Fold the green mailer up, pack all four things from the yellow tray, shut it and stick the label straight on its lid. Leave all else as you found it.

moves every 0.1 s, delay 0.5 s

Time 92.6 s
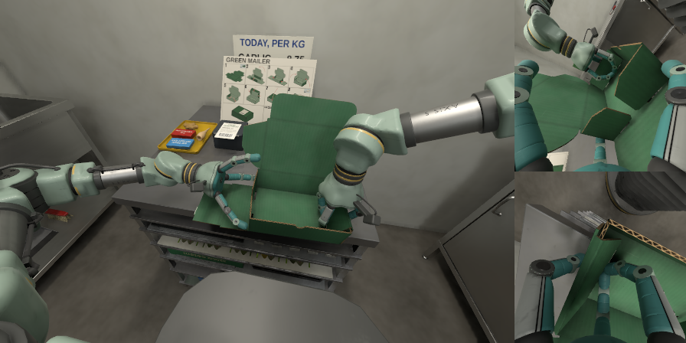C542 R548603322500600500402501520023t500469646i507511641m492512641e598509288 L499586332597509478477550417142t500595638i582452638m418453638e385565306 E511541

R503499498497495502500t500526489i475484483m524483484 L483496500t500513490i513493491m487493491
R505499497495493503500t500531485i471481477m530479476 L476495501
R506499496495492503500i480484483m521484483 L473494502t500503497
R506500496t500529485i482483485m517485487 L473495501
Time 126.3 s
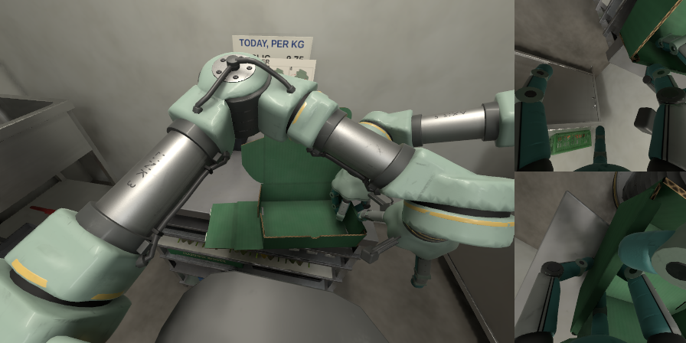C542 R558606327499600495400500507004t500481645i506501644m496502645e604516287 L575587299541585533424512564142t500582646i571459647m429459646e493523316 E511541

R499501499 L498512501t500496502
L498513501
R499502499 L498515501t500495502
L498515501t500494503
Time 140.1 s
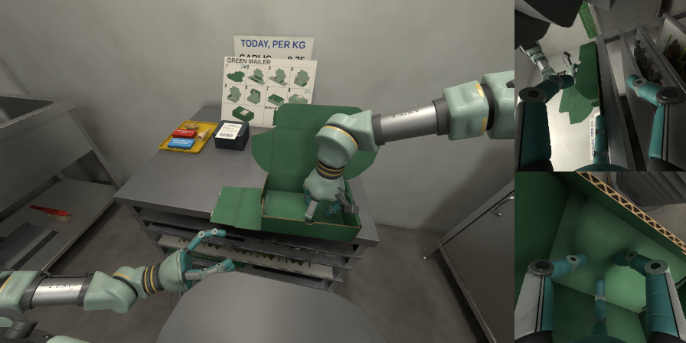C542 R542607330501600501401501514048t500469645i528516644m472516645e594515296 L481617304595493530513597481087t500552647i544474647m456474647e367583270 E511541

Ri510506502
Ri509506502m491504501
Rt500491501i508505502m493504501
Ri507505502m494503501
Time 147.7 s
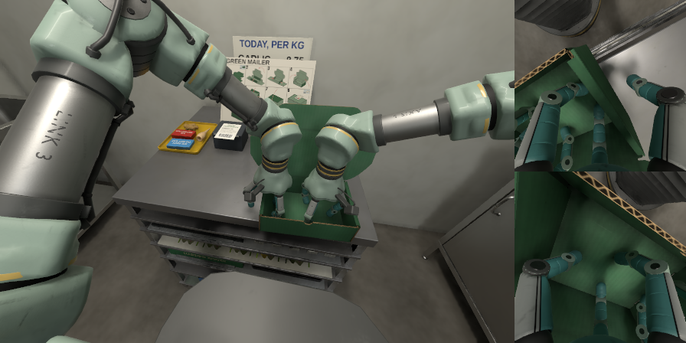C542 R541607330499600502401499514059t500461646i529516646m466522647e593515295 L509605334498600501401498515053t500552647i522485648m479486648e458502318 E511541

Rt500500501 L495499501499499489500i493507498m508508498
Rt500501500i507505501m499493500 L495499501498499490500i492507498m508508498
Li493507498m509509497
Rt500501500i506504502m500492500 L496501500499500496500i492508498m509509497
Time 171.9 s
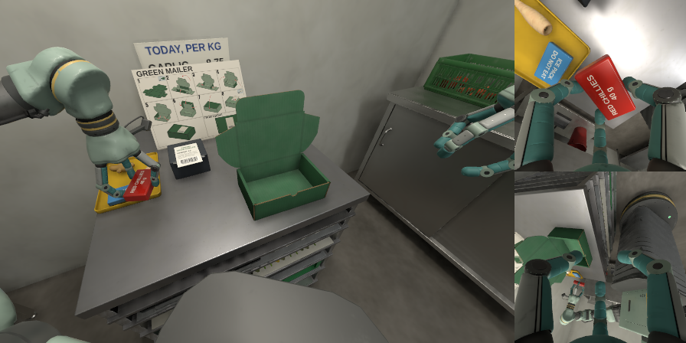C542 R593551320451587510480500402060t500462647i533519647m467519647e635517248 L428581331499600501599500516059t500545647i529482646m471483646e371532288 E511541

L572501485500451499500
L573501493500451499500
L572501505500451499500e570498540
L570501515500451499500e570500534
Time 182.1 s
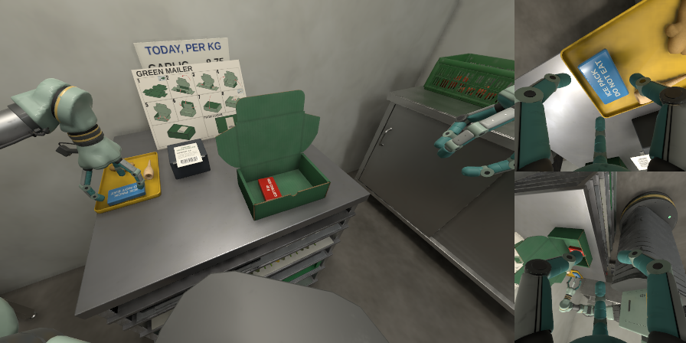C542 R593551320451587510480500402060t500462647i533519647m467519647e635517247 L402597345500600500455500590095t500556646i548472646m452472646e367544284 E511541

L499507500
hold
hold
hold
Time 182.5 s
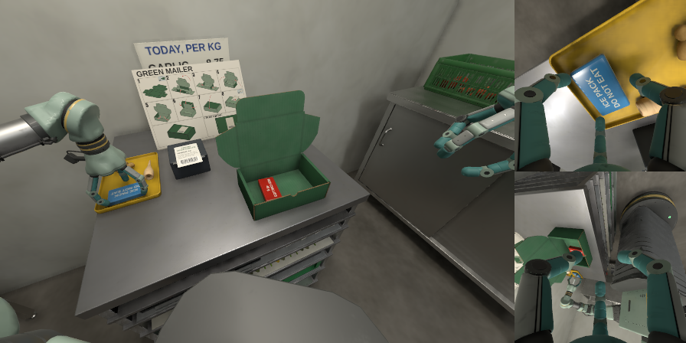C542 R593551320451587510480500402060t500462647i533519647m467519647e635517247 L401603347501600500455500589096t500556646i548472646m452472646e368545285 E511541

L501498499t500495500i496503500m504502500
Lt500494500i495503500m505503500
hold
Lt500495500i495503500m505503500
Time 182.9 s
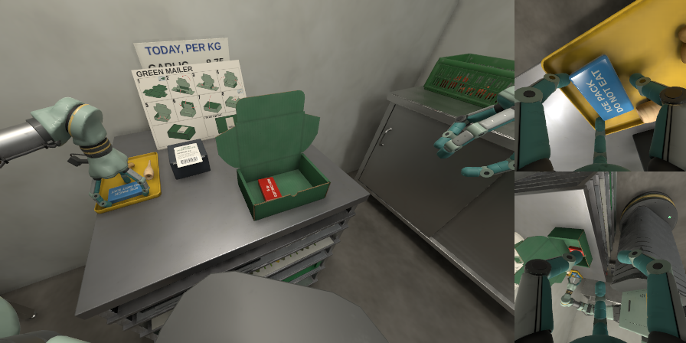C542 R593551320451587510480500402060t500462647i533519647m467519647e635517247 L401606348500600500455500590096t500556646i549472646m452472646e368546285 E511541

Lt500496500i495503500m504503500
Lt500495500m504503500
Lt500499500i496503500m504503500
Lt500501500i500500501m504503500
Lt500499500i499501500m501501500
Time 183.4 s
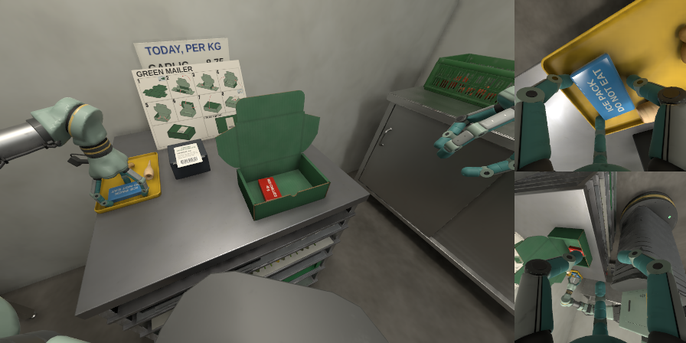C542 R593551320451587510480500402060t500462647i533519647m467519647e635517247 L401606348500600500455500590087t500551646i545474646m455474646e368546285 E511541

Lt500493500i495503500m504503500
Lt500489499i489507498m509506499
Lt500488499i487508498m512507498
Lt500489498i490508498m510508498
Lt500486498i492509498m509509498
Li494509498m506509498
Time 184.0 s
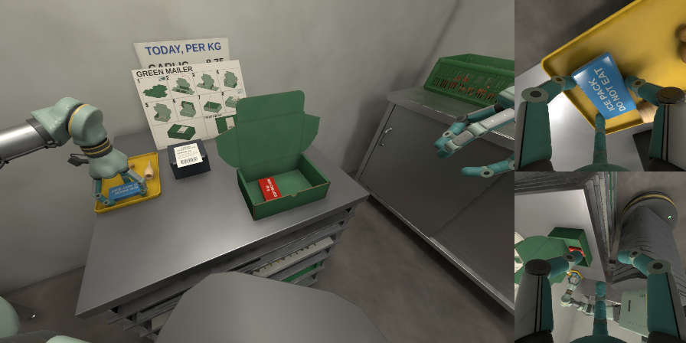C542 R593551320451587510480500402060t500462647i533519647m467519647e635517247 L401606348500600500455500590079t500549646i541476647m460477647e368546285 E511541

Lt500487498i495510498m505510498
hold
hold
hold
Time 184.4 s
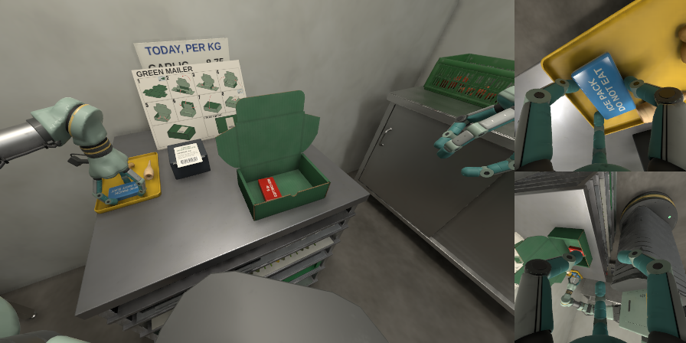C542 R593551320451587510480500402060t500462647i533519647m467519647e635517247 L401606348500600500455500590069t500547647i534478646m466478646e368546285 E511541

Li496511498m504511498
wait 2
L500497499i497510499m503510499
L500492499
L500484499
L500472499
L500462499
L501454499
L501453499
L501465499
hold
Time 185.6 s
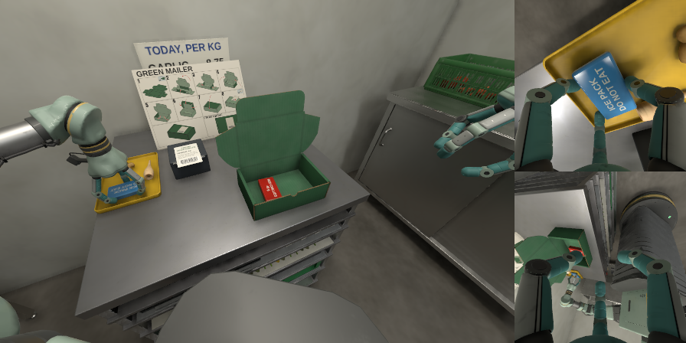C542 R593551320451587510480500402060t500462647i533519647m467519647e635517247 L401604348501600500455500589069t500548647i534479646m466479646e368545285 E511541

hold
L500496499
hold
hold
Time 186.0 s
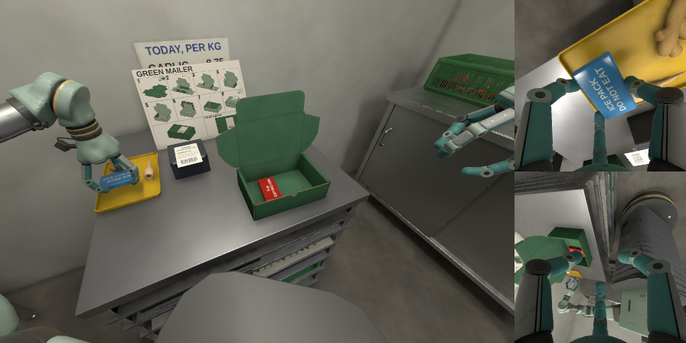C542 R593551320451587510480500402060t500462647i533519647m467519647e635517247 L401592348501600501455500590069t500548647i534479646m466479646e368542285 E511541

L521497490500493501500
L542496481500486501500
L560495474500481500500
L566494471500478500500e512493518
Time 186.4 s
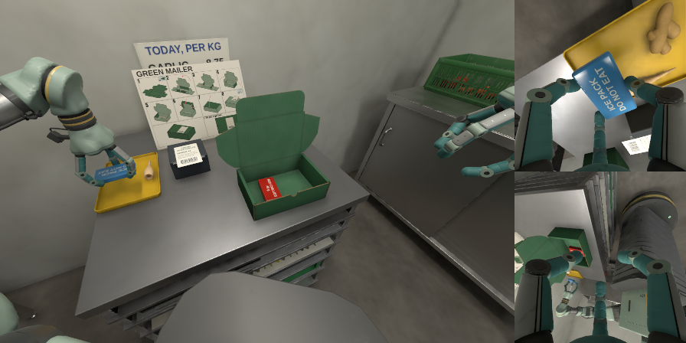C542 R593551320451587510480500402060t500462647i533519647m467519647e635517247 L401587348501600500455500590069t500548647i534479646m466479646e369540286 E511541

L568494470500478500500e516492523
L568494470500477500500e520490527
L567494470500477499500
L567494470499477499500
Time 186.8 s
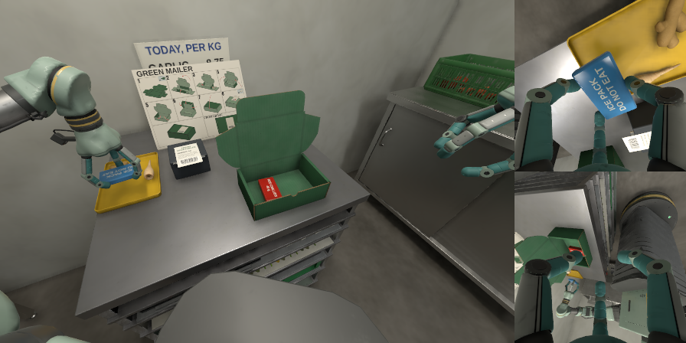C542 R593551320451587510480500402060t500462647i533519647m467519647e635517247 L408587345500600500448499585069t500548647i534479646m466479646e369540286 E511541

L567494470499477499500
L567494470499477499500
L567494471500477499500
L568495472500477499500
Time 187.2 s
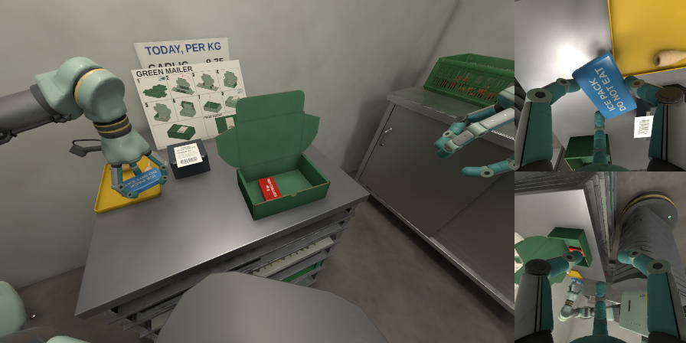C542 R593551320451587510480500402060t500462647i533519647m467519647e635517247 L430585336499600501429499570069t500548647i534479646m466479646e373537293 E511541

L569495479500477499500
L571496488500476499500
L571497501500476499500i498510499m502510499
L570499512500476499500
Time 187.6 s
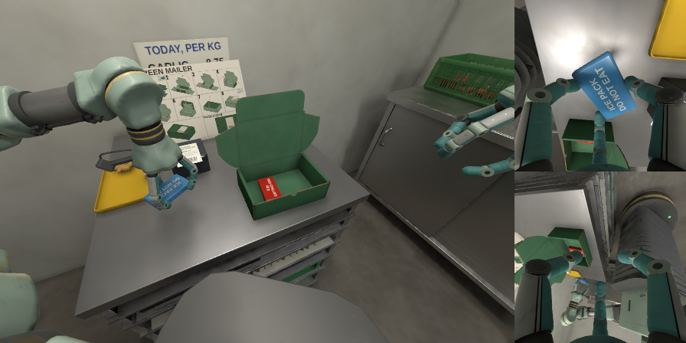C542 R593550320451587510480500402060t500462647i533519647m467519647e634517247 L451583326499600500414499550069t500548647i534479646m466479646e383535304 E511541

L568500520499477500500
L567500525500477500500
L566500527500477500500
L565500528501477499500
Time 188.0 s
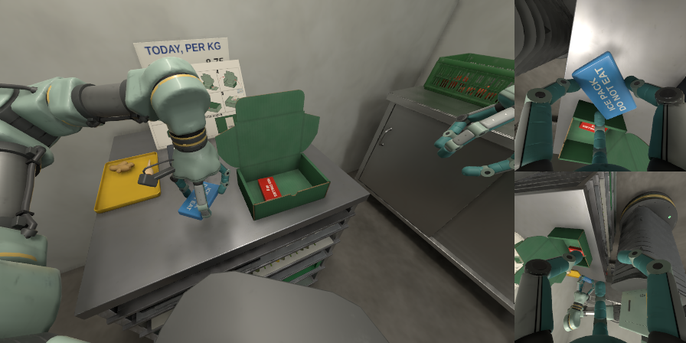C542 R593550320451587510480500402060t500462647i533519647m467519647e634517247 L473582321500600501404499527069t500548647i534479646m466479646e402533318 E511541

L565501529501477499500
L564501530501478499500
L558502536500481499500
L551503542501485499500
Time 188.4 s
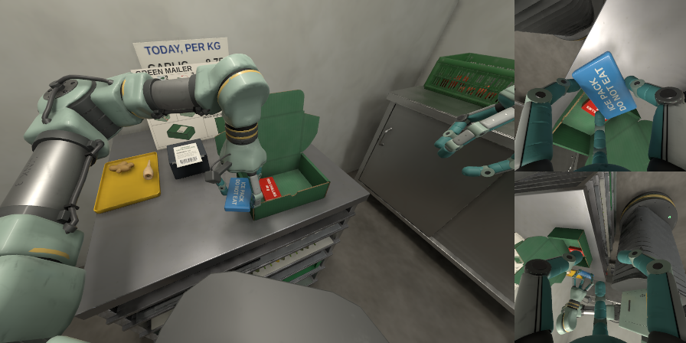C542 R593551320451587510480500402060t500462647i533519647m467519647e634517247 L496582327499600500400499501069t500548647i534479646m466479646e424534328 E511541

L538508549501490499500
L526515551
L514525542
L506535528
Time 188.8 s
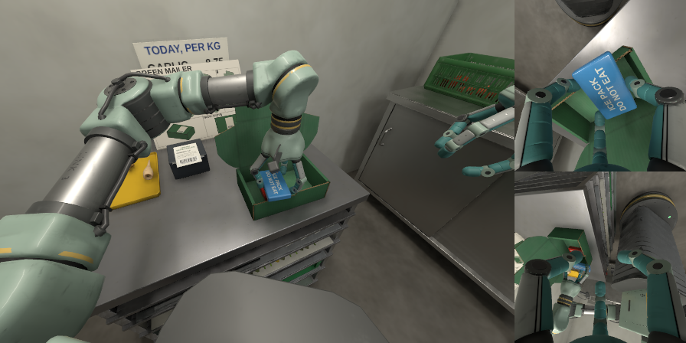C542 R592551320451587510480500402060t500462647i533519647m467519647e634517247 L517583337499600500403499476069t500548647i534479646m466479646e445534331 E511541

L501541514
L499543505
L498537501
L498528500
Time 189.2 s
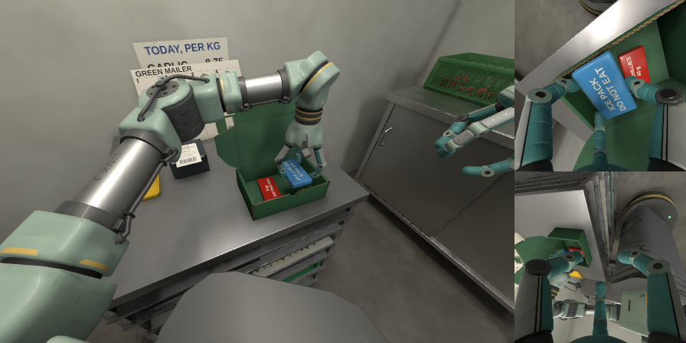C542 R592551320451587510480500402060t500462647i533519647m467519647e634517247 L530586352500600499406500465069t500548647i534479646m466479647e462535330 E511541

L498516500500500500500
L499508499
hold
hold
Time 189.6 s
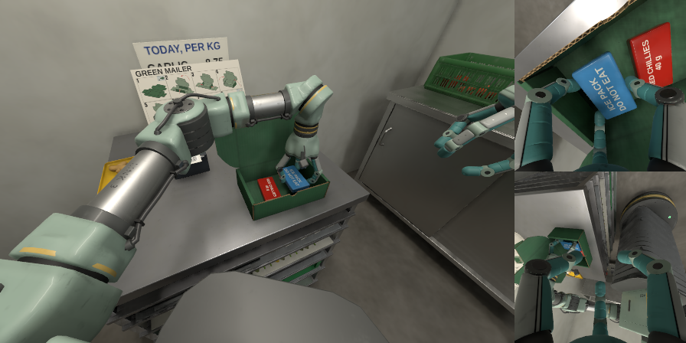C542 R592550320451587510480500402060t500462647i533519647m467519647e634517247 L531599357500600500406500465069t500548647i534479646m466479647e465543331 E511541

hold
hold
hold
L498498499
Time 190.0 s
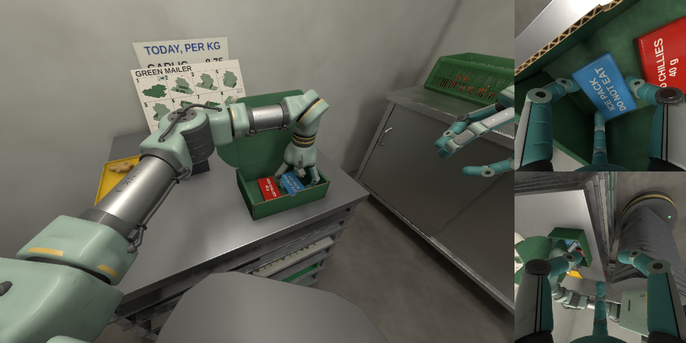C542 R592550320451587510480500402060t500462647i533519647m467519647e634517247 L531605358500600500406500465069t500548647i534479646m466479647e465548331 E511541

L497499499
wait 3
Lt500489499i497506499m503505499
Lt500496500i499503500m501503500
Lt500501500i501500500m499500500
Lt500502500i502499500m498499500
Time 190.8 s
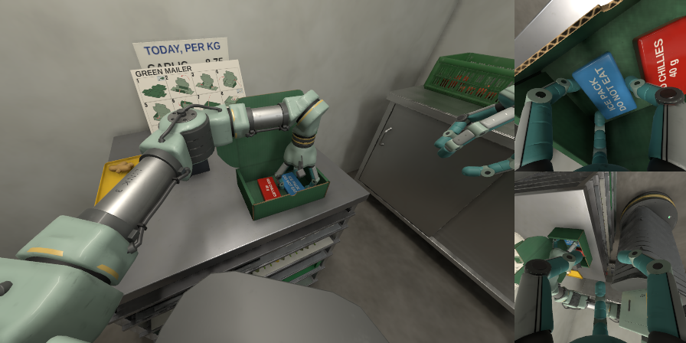C542 R592551320451587510480500402060t500462647i533519647m467519647e634517247 L531606358500600500406500465069t500548647i534479646m466479646e465548331 E511541

Lt500503500i503499500m496499500
Lt500504500i504498500m495498500
Lt500508500i512494500m487494500
Lt500504500i510495500m490495500
Lt500500499i507497500m493497500
Lt500497500
Lt500498500i501500500
hold
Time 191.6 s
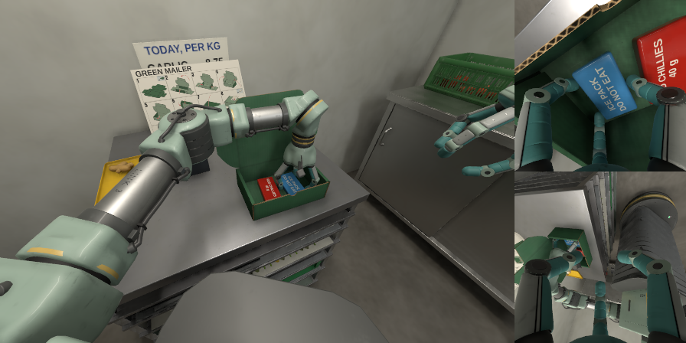C542 R592551320451587510480500402060t500462647i533519647m467519647e634517247 L531606358500600500406500465076t500552647i537477647m463477647e465548331 E511541

hold
hold
hold
hold
L498496498
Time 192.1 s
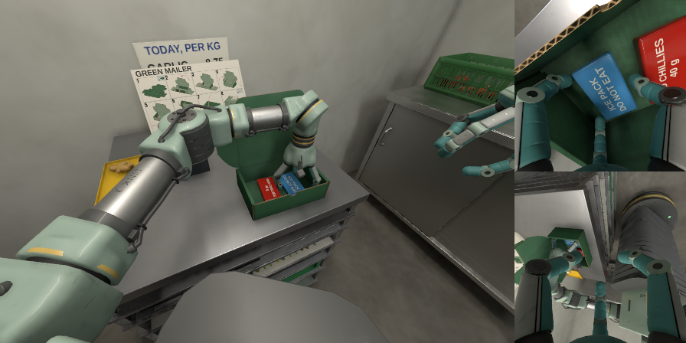C542 R592551320451587510480500402060t500462647i533519647m467519647e634517247 L531606358500600500406500465091t500554647i546473647m453473647e465548331 E511541

L498481498
L498464498
L498448494
L495443486
L489451469
L481464454
L467478448500502500500
L455486450500504500500
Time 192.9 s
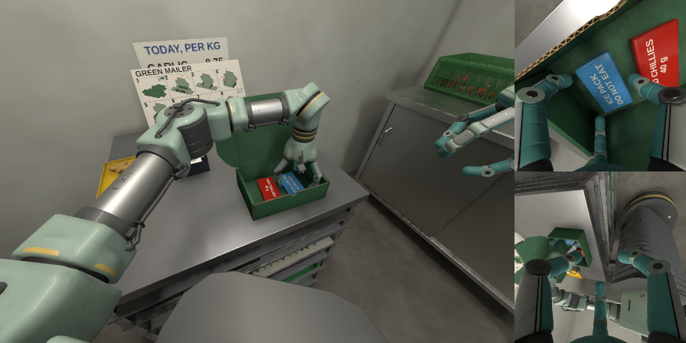C542 R592551320451587510480500402060t500462647i533519647m467519647e634517247 L530599357500600500406500465091t500554647i546473647m453473647e465545331 E511541

L443492457500506500500
L437494463499507500500
L434496467499507500500
L433496469499507501500
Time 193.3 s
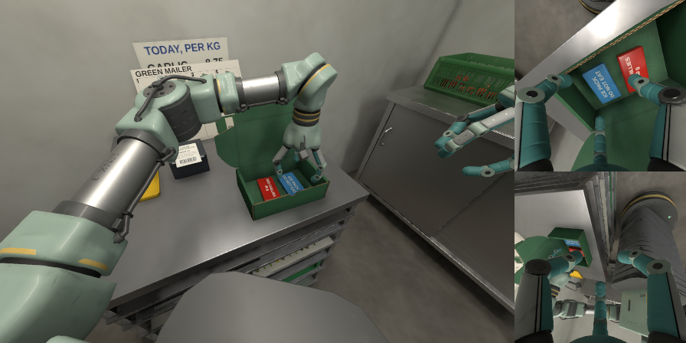C542 R592551320451587510480500402060t500462647i533519647m467519647e634517247 L527585348500600500406500465091t500554647i546473647m453473647e460535331 E511541

L432497469499507501500
L432496469500508501500
L431496471500508500500
L430496475500508500500
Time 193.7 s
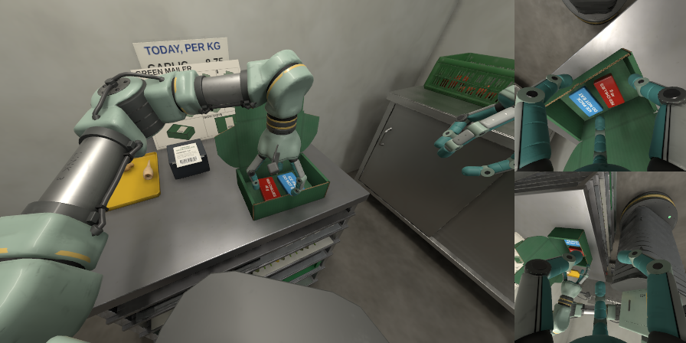C542 R592550320451587510480500402060t500462647i533519647m467519647e634517247 L510582334501600501404501471091t500554647i546473647m453473647e443534331 E511541

L429497483499507500500
L428498492499507501500
L428499503499507501500
L428499510500508501500
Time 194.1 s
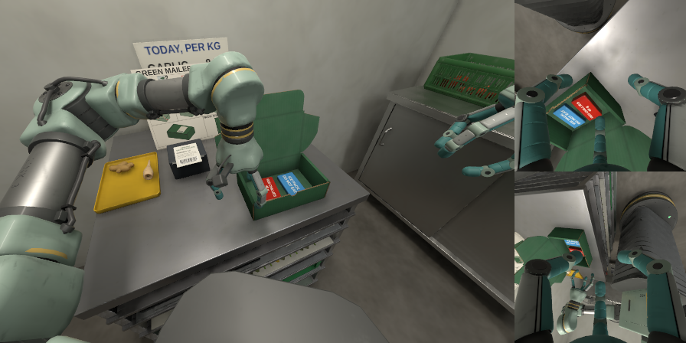C542 R592551320451587510480500402060t500462647i533519647m467519647e634517247 L489581325500600501402500479091t500554647i546473647m453473647e422534328 E511541

L429499515500508500500
L429499517500508500500
L429499518500507501500
L429499519500507501500
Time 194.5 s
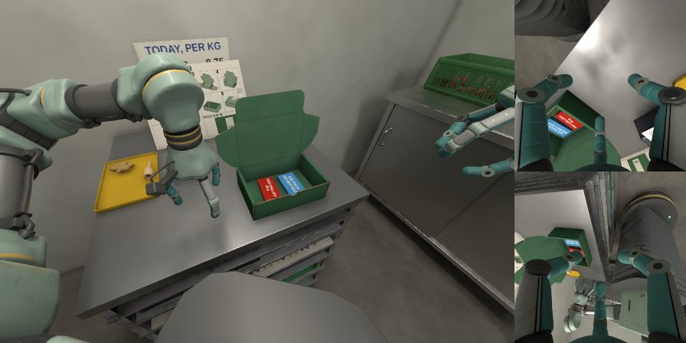C542 R593550320451587510480500402060t500462647i533519647m467519647e634517247 L466581320500600500401500487091t500554647i546473647m453473647e400535318 E511541

L430499520500507501500
L431499522501508501500
L434501528501508501500
L438502534501508501500
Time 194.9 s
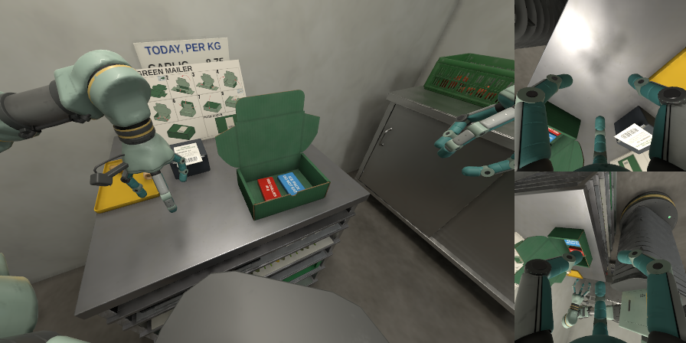C542 R593550320451587510480500402060t500462647i533519647m467519647e634517247 L444581325501600500400501496091t500554647i546473647m453473647e381537302 E511541

L444503543500508501500
L450504549500508501500
L454505554500508501500e513492520
L456505556501508501500e518490527
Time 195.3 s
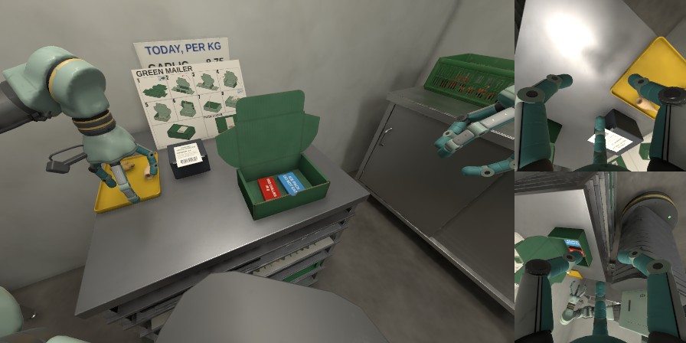C542 R593550320451587510480500402060t500462647i533519647m467519647e635517247 L421581332500600500400500504091t500554647i546473647m453473647e371539289 E511541

L457505557501508501500e523489532
L458505557501508501500
L461505553501507501500
L465504549502506501500
